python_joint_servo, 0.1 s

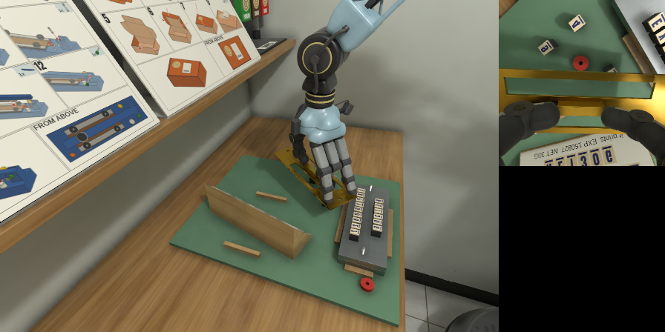R joints -16 48 -18 92 -164 -40 32, 799 34 119, 4 -5 -100, -77 64 -6, 40, tips 0 -34 160, 30 104 173, 0 30 161, -30 96 176. Torso joints 626. Camera 696 589 511, 37 -74 -56, -91 -40 -8
arm.servo_j([-0.280, 0.842, -0.311, 1.610, -2.859, -0.694, 0.553])
arm.gripper.move(0.040)
arm.move_thumb(0.000, -0.034, 0.160)
arm.move_index(0.030, 0.104, 0.173)
arm.move_middle(0.000, 0.030, 0.161)
arm.move_ring(-0.030, 0.096, 0.176)
torso.move(0.626)

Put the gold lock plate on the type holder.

arm.servo_j([-0.302, 0.812, -0.310, 1.672, -2.870, -0.674, 0.194])
arm.gripper.move(0.026)
arm.move_thumb(0.000, -0.016, 0.151)
arm.move_index(0.030, 0.109, 0.170)
arm.move_middle(0.000, 0.003, 0.147)
